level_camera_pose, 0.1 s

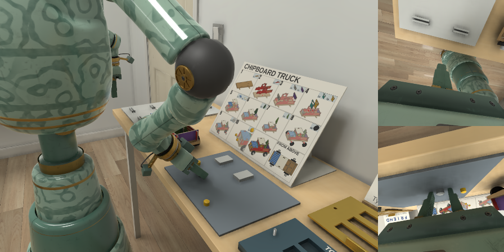R 31 428 680, 62 71 33, -49 2 87, 34. L -306 326 1101, -1 100 1, 45 1 -89, 0. Base. Camera 450, 0 39 92, 100 0 0
R508607420562571533451502587034 L423581525499600501545501411000 B500500500

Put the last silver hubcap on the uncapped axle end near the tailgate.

R508607420562571534450502587000
